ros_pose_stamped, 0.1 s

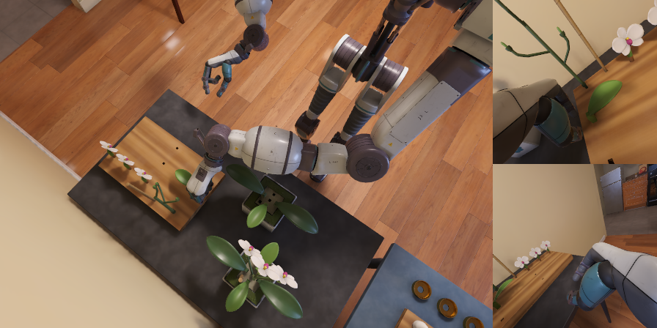R 343 -427 133, 74 27 -62, 34 -94 0, 12, tips 21 35 153, 23 81 155, 9 54 93. L 676 -214 81, 9 14 -99, -99 -5 -9, 13, tips 21 -35 153, 23 -81 155, 8 -55 93. Base. Camera 786 57 1147, -26 -19 -95, -59 81 0
right_pose: {position: {x: 0.3432, y: -0.4269, z: 0.1330}, orientation: {x: -0.886, y: -0.158, z: -0.429, w: 0.074}}
right_gripper: {position: 0.0123}
right_thumb: {thumb_x: 0.0211, thumb_y: 0.0353, thumb_z: 0.1530}
right_index: {index_x: 0.0231, index_y: 0.0815, index_z: 0.1548}
right_middle: {middle_x: 0.0086, middle_y: 0.0545, middle_z: 0.0929}
left_pose: {position: {x: 0.6760, y: -0.2139, z: 0.0805}, orientation: {x: -0.723, y: 0.686, z: 0.018, w: 0.081}}
left_gripper: {position: 0.0125}
left_thumb: {thumb_x: 0.0213, thumb_y: -0.0348, thumb_z: 0.1531}
left_index: {index_x: 0.0234, index_y: -0.0807, index_z: 0.1545}
left_middle: {middle_x: 0.0082, middle_y: -0.0547, middle_z: 0.0934}
base: {forward: 0.0000, left: 0.0000, turn_left: 0.000}

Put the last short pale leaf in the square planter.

right_pose: {position: {x: 0.3431, y: -0.4267, z: 0.1327}, orientation: {x: -0.886, y: -0.158, z: -0.429, w: 0.074}}
right_gripper: {position: 0.0121}
right_thumb: {thumb_x: 0.0210, thumb_y: 0.0354, thumb_z: 0.1530}
right_index: {index_x: 0.0230, index_y: 0.0813, index_z: 0.1548}
right_middle: {middle_x: 0.0086, middle_y: 0.0538, middle_z: 0.0922}
left_pose: {position: {x: 0.6752, y: -0.2195, z: 0.0765}, orientation: {x: -0.720, y: 0.689, z: 0.018, w: 0.081}}
left_thumb: {thumb_x: 0.0215, thumb_y: -0.0354, thumb_z: 0.1533}
left_index: {index_x: 0.0229, index_y: -0.0804, index_z: 0.1548}
left_middle: {middle_x: 0.0082, middle_y: -0.0546, middle_z: 0.0934}
base: {forward: 0.0000, left: 0.0002, turn_left: 0.000}
